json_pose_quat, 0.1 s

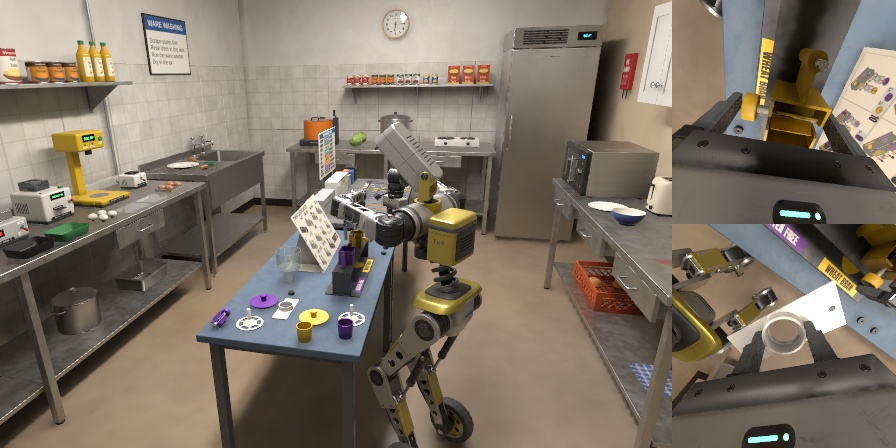R 258 -99 264, 1 0 -100, 97 -25 1, 55. L 469 -110 145, 0 0 -100, 87 50 0, 110. Base. Camera -801 1382 875, 65 -69 -32, -73 -68 -2
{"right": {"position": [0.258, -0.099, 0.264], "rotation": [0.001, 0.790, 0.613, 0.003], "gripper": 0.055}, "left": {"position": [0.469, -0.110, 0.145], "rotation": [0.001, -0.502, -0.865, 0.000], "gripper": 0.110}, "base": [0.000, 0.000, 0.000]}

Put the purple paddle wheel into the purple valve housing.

{"right": {"position": [0.258, -0.099, 0.265], "gripper": 0.045}, "left": {"position": [0.469, -0.110, 0.150]}}
